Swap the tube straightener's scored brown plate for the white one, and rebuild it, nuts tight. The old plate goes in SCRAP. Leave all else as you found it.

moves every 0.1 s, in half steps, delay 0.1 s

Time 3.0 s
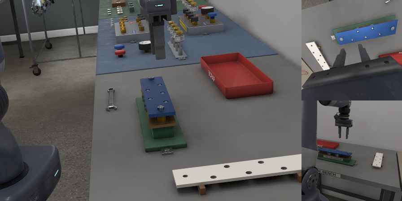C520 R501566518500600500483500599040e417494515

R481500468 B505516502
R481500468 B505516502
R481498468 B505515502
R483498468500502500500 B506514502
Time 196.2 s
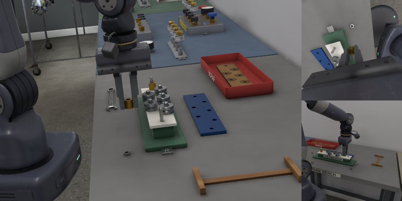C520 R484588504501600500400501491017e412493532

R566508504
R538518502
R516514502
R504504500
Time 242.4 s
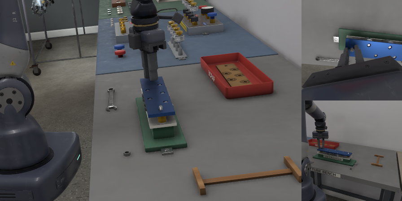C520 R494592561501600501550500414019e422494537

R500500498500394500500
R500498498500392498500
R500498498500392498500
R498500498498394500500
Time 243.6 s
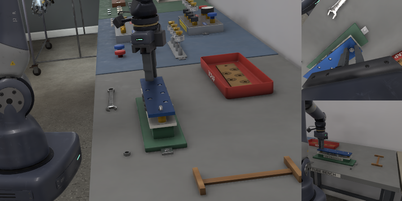C520 R494592561502600501521499598019e422494537

R500500498498392500500
R500500498498394498500
R498500500500392500500
R498500500500390500500
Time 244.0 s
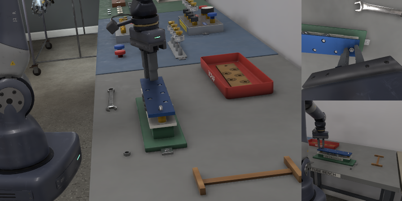C520 R494592562502600501445500583019e422494537

R500500498500392500500
R500498498500392498500
R500498498500394498500
R498498498498392498500
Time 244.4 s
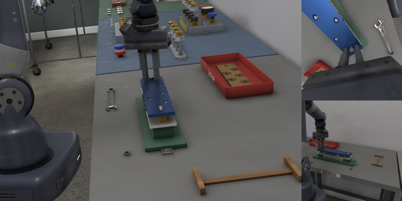C520 R494592562501600501402501518019e422494537

R500500498498390500500
R500500500500392500500
R500500500500394500500
R498498498500400498500
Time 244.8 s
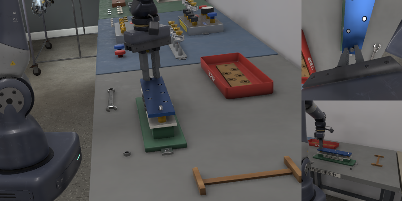C520 R494592562501600501419501441019e422494537

R498498498500438498500
R500500498500476500500
R500500498
R500500498500500500481
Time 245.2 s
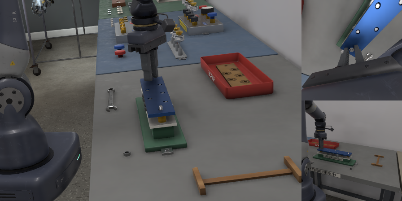C520 R494592561501600501448501415019e422494537

hold
hold
hold
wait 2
R498498500500544500500
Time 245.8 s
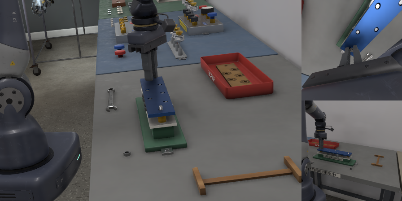C520 R494592561501600501447501415012e422494537

R498498500500588500500
R498498500500606500500
R500498500502606500500
R500498500502606500500
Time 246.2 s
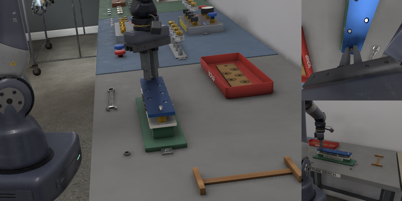C520 R494592561501600500412501452012e422494537

R500498500502606500500
R500498500502604500500
R500498500502606500500
R500498500502606500500
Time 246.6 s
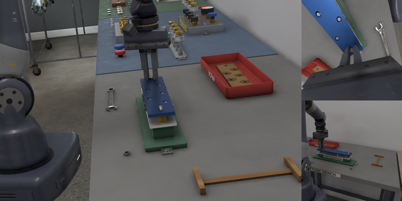C520 R494592561501600500404501528012e422494537

R500498500502604500500
R500498500502604500500
R500498500502606500500
R500498500502606500500
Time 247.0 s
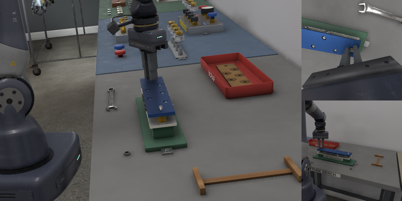C520 R494592561501600500452501588012e422494537

R500498500502606500500
R500498500502606500500
R500498500502606500500
R500498500502606500500
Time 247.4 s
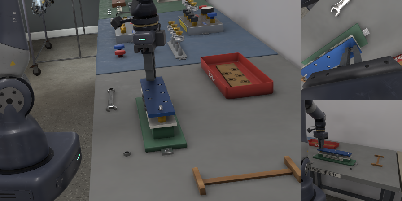C520 R494592561501600500529499596012e422494537

R500498500502604500500
R500498500502606500500
R500498500502606500500
R500498500502604500500
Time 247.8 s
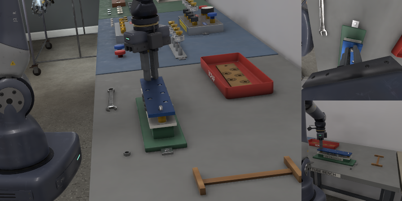C520 R494592561501600500588499547012e422494537

R500498500502604500500
R500498500502608500500
R500498500502606500500
R500498500502606500500
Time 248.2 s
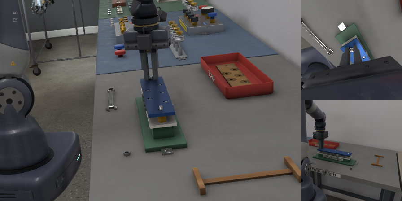C520 R494592561501600500596499471012e422494537

R500498500500598500500
R498498500500564500500
hold
R498498498
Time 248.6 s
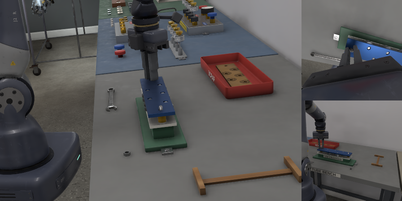C520 R494592562501600500559500419013e422494537

R498498498500502500500
hold
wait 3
R498498498500502500511
hold
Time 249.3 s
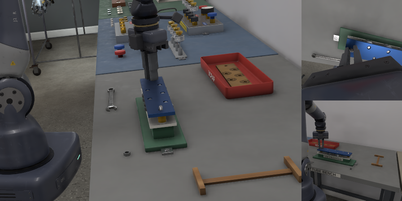C520 R494592562502600501557500418013e422494537

hold
hold
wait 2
R498478496500458500500
R496458488500416500500
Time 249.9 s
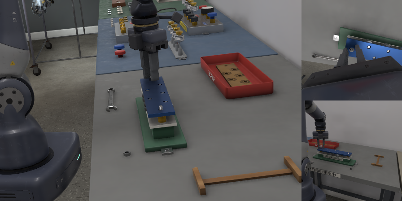C520 R494592561501600500556500417024e422494537

R490464458500400500500
R483484426500400500500
R479496410498400500500
R479500406498398500500
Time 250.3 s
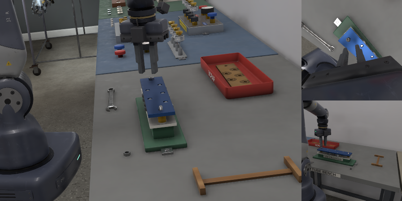C520 R492586553501600501596499471024e416493535

R479502406498400500500
R479502406498398500500
R481502406498396500500
R481502408498398500500
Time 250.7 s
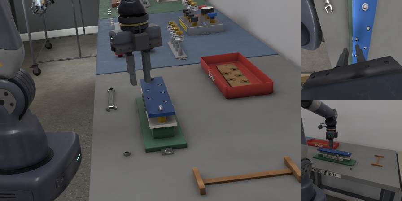C520 R488586533501600500589499545024e410493533

R481502406498398500500
R481502406498398500500
R481504408498400500500
R481506408498400500500
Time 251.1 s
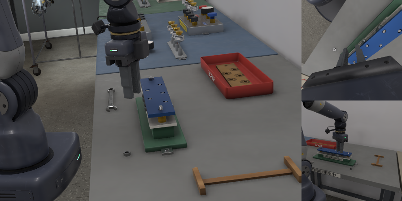C520 R484586513501600500534499594024e408493533

R483520412498398500500
R485538422496398500500
R492562446496398500500
R496578472498398500500
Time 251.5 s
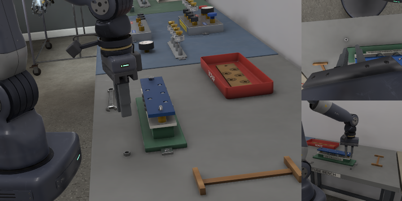C520 R480591494501600500461500592024e413493531

R500570490498398500500
R500550498498406500500
R500526500498440500500
R500508500500478500500
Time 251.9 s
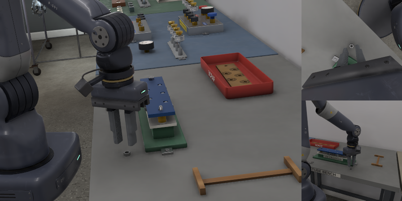C520 R479605491501600500409501541024e421494525

hold
hold
R500516500500502498500
R500532498500504498476
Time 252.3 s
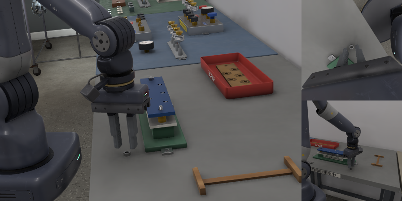C520 R479606491501600500405501532024e422494525

R500526498
hold
hold
hold
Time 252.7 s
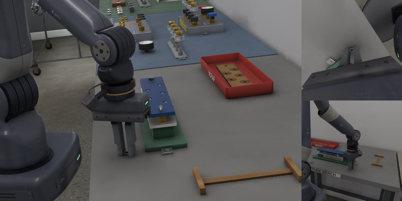C520 R480610491502600500406502534012e425494523

hold
hold
hold
R500500502
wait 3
R500472500500464500500
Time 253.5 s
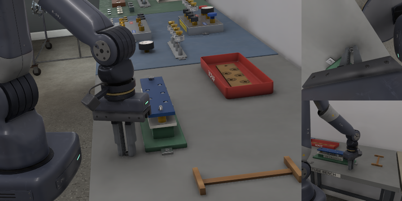C520 R480610491502600500406502534012e425494523

R500442500498428500500
R500414502498414500500
R508404508500412502500
R532418526500414502500
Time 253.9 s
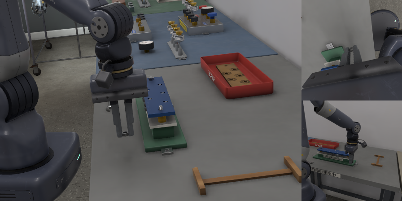C520 R480597491502600499401502484012e418493527

R560442544500414500500
R574470555500412500500
R574496553500418500500
R556512540500434500500
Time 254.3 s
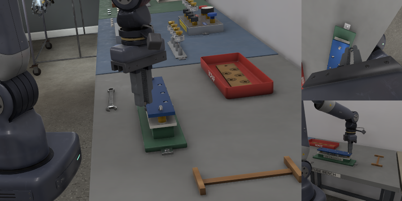C520 R493586501501600499431500427012e418493529

R532518522502456498500
R512512510502478498500
hold
hold
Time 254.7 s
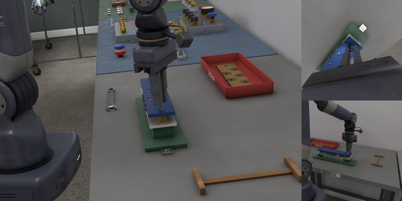C520 R499589505502600500454501411012e425494528

R500500498500500500500
hold
hold
R498504500
R498508500
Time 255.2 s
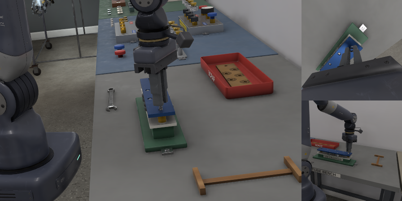C520 R499589505501600500455500411012e425494528

R500510500
R500508500
R500504500
R500502500
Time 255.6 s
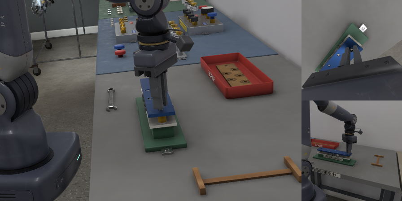C520 R499591505501600500455500411012e426494528

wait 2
R500502500500544500500
R500502500500588500500
R500502500500604498500
R500502500502606498500
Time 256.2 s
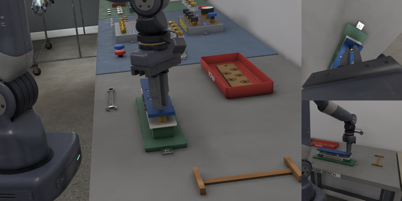C520 R499591505501600500429500430012e426494528

R500502500502608500500
R500502500502606500500
R500502500502606500500
R500502500502608500500
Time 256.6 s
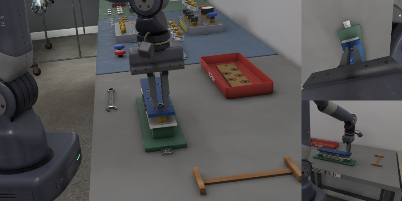C520 R499591505502600500400502500012e426494528

R500502500502606500500
R500502500500608500500
R500502500500608500500
R500502500502608500500
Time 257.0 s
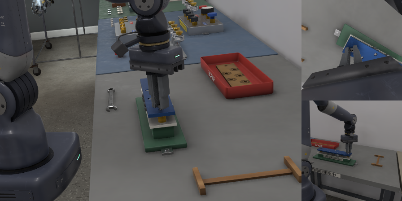C520 R499591505501600499430501571012e426494528

R500502500502608498500
R500502500502608498500
R500502500502606500500
R500502500502606500500
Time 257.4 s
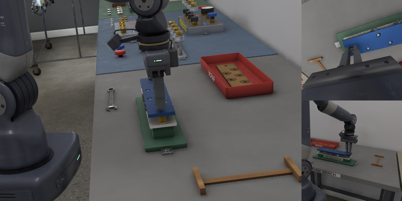C520 R499591505502600499502501600012e426494528

R500502500502608500500
R500502500502608500500
R500502500502608500500
R500502500502608498500
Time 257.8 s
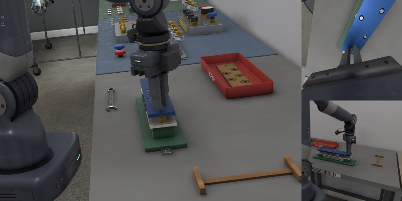C520 R499591505501600500572499569012e426494528

R500502500500608498500
R500502500500606500500
R500502500502608500500
R500502500502608498500
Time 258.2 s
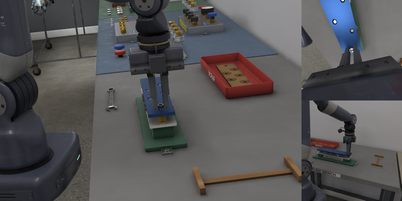C520 R499591505501600499600499497012e426494528

R500502500502608498500
R500502500502606500500
R500502500502608500500
R500502500500606500500
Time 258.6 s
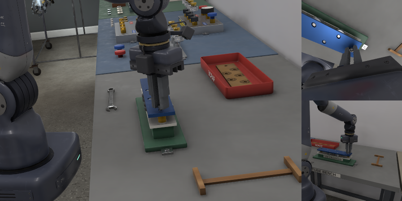C520 R499591505501600500568499427012e426494528

R500502500500606500500
R500502500502600500500
R500502500502564500500
hold
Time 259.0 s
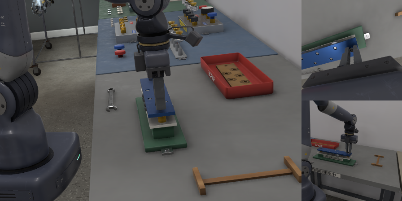C520 R499591505501600500498500400012e426494528

R500502500500504500500
hold
hold
R500502500500500498510
R500502500500500498507
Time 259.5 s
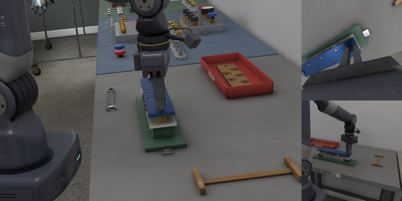C520 R499591505501600500488500401012e426494528

hold
hold
hold
hold
R500500500500456500500
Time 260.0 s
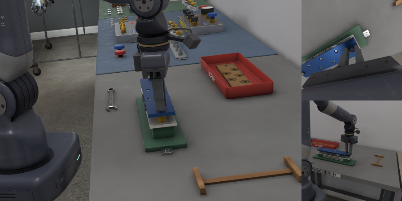C520 R499591505502600500488500401019e426494528

R500500500500412500500
R498498500498394500500
R498498498498394500500
R500498500500392500500
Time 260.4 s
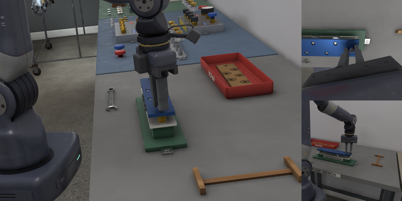C520 R499591505502600499547499412019e426494528

R500500500500390500500
R498500500498390500500
R498498498498392500500
R500498498500394500500
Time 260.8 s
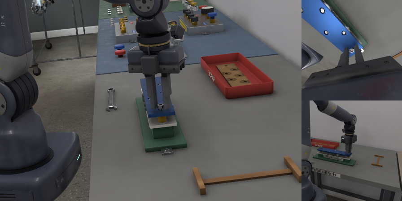C520 R499591505502600499596498473019e426494528

R500500500500392500500
R500500500498392500500
R498500500498392500500
R498498500500392500500
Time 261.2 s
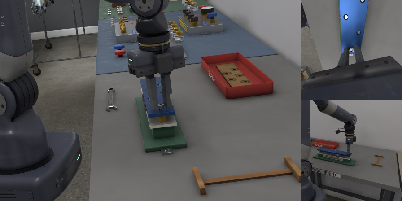C520 R500591505502600499586499551019e426494528

R498498500500394500500
R500498498498394500500
R500500498498390500500
R500500500500390500500
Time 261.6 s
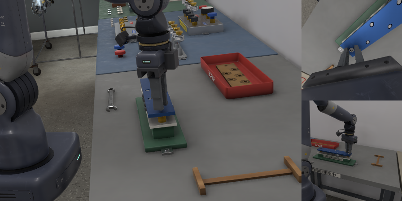C520 R499591505502600500523500597019e426494528

R498500500500392500500
R498498500498392500500
R500498500498392500500
R500500500498392500500
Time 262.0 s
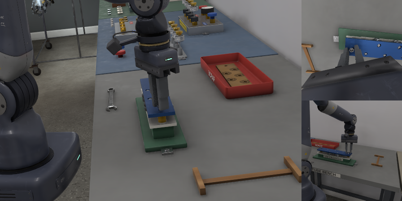C520 R499591505502600500445501584019e426494528

R500500498498392500500
R498498498500392500500
R498498500500392500500
R500500500498392500500
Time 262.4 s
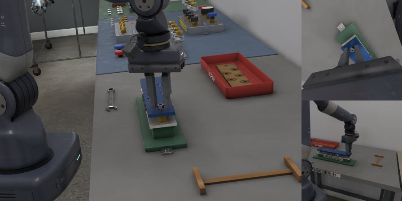C520 R499591505501600500402501518019e426494528

R500500500498400500500
R500500500500436500500
hold
hold
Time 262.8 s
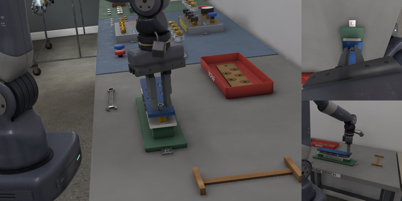C520 R500591505501600500408501461019e426494528

R498498498500500500481
hold
hold
hold
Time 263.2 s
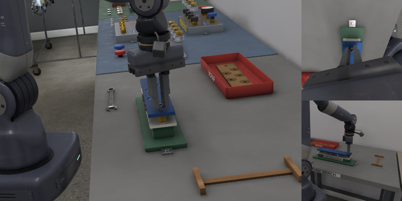C520 R499591505501600500408501461012e426494528

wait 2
R500500500500546500500
R500500500500590500500
R500500500500604500500
R500500500502608498500
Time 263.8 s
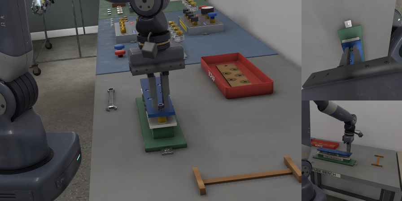C520 R499591505501600499400501492012e426494528

R500500500502610498500
R500500500502608500500
R500500500502608500500
R500500500502608500500
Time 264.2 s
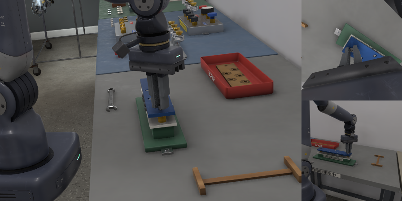C520 R499591505501600500426501567012e426494528

R500500500502608500500
R500500500502608500500
R500500500502608500500
R500500500500606500500
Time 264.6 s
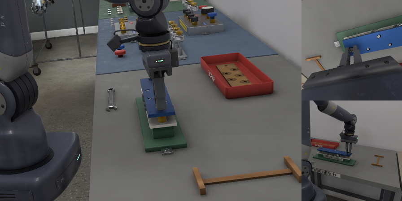C520 R499591505501600500497500600012e426494528

R500500500500608500500
R500500500502608498500
R500500500502606498500
R500500500502606500500
